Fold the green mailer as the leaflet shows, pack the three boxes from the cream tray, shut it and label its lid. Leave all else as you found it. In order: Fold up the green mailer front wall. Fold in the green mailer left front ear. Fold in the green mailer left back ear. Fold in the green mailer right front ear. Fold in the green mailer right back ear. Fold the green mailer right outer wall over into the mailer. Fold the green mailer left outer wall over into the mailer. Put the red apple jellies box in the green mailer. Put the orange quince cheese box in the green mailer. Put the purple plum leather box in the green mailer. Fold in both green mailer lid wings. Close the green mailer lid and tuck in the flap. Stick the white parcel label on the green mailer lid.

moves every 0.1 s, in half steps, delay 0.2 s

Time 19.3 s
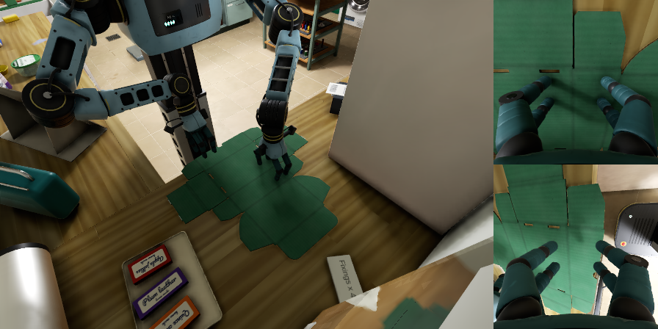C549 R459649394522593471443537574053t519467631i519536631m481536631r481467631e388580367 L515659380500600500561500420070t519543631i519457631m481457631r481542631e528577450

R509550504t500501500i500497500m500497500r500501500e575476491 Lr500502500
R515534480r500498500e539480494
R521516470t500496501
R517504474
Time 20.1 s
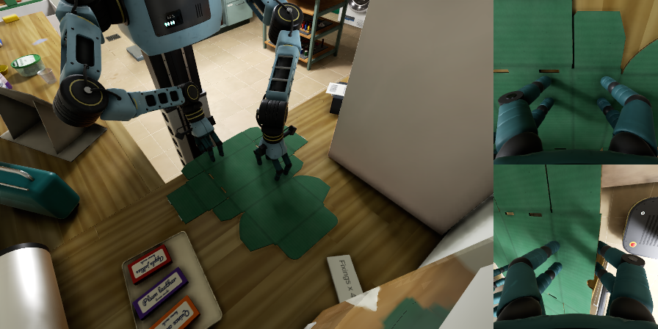C549 R464661399527589464446545571045t519470631i519531631m481531631r481470631e405577366 L515659380500600500560500420070t519543631i519457631m481457631r481542631e528577450

Ri500498499m500498499
R503486499 Lm500499500
R508462497
R514440493
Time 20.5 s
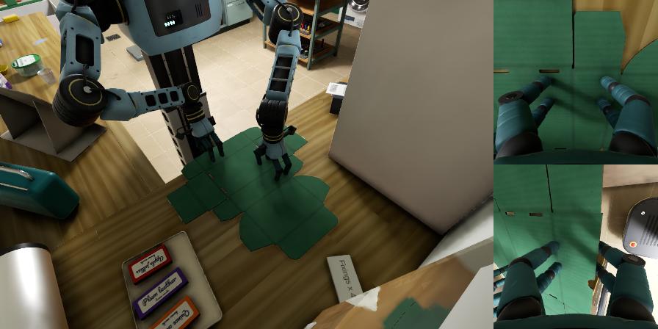C549 R464661399527589464446545571046t519470631i519532631m481532631r481470631e405577366 L515659380500600500561500420070t519543631i519457631m481457631r481543631e528577450

R519428484m500497500
R526428474i500496500e498454484 Lm500498501
R535434462498500499500m500495500 Li500499501
R543446453i500495500
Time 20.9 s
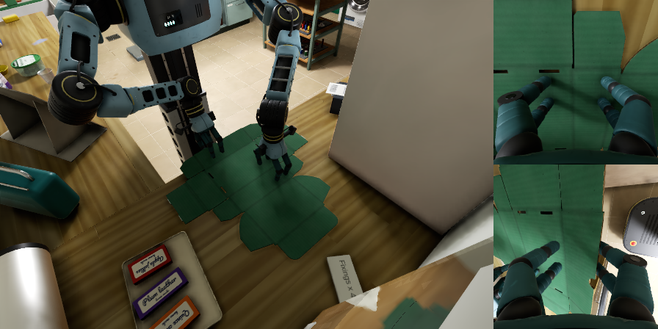C549 R465654398527589465446545571047t519470631i519533631m481533631r481470631e404574364 L515659380500600501560501420070t519543631i519457631m481457630r481544632e528577450

R549460444
R551476439500500500500i500494499m500493499 Li500498501
R552494435i500493499 Lr500500499
R552512437m500492499e513488499 Lm500497501
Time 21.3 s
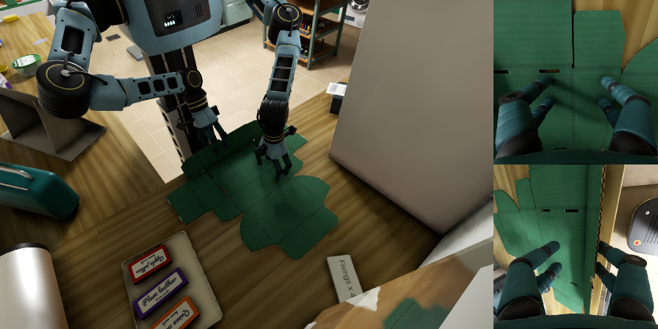C549 R471644391527589464446545571047t519470631i519533631m481533631r481470631e404567362 L515659380499600501560501420070t519543631i519457631m481458631r481545632e528577450

R547528442 Lr500499499
R542540450i500494500m500492499 Lr500498500
R534546460 Li500498500m500496500
R525542471i500497500
